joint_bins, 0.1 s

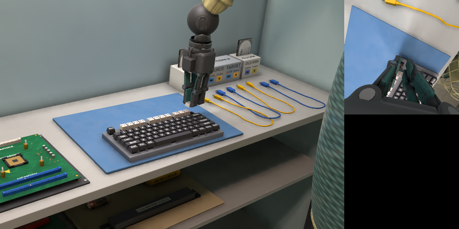R joints 140 5 18 117 -31 -29 131, 645 -104 74, 0 1 -100, -100 4 0, 15. Torso joints 584. Base. Camera -138 889 616, 59 -68 -43, -73 -68 8

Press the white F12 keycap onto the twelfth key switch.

128 127 126 128 132 128 131 19 127 128 128 128
